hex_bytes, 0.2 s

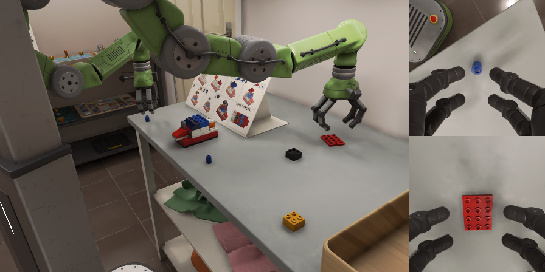R 367 409 857, 0 100 1, -99 0 -10, 58, tips 18 -37 138, 18 37 137, -18 37 137, -18 -37 137. L -239 415 1117, 0 100 0, 4 0 100, 28, tips 18 22 147, 18 -22 147, -18 -22 147, -18 22 147. Base. Camera 469, -3 44 90, 100 7 0

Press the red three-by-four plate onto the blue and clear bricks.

8048007F48008008008A9800800800800800800800800800800800800800800800800800800C82800800800800800800800800800800800800800800800
